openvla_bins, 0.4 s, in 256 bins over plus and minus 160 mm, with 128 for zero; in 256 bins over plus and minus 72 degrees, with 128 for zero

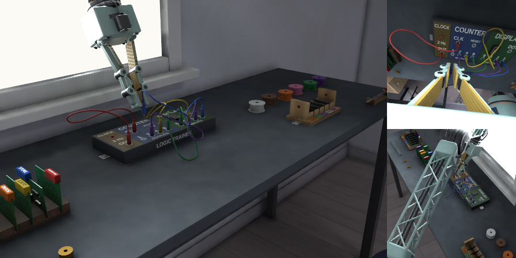R -143 -77 1061, 34 94 1, 70 -27 67, 9. Camera 466, -1 -93 -37

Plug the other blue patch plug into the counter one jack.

126 154 141 128 128 128 0
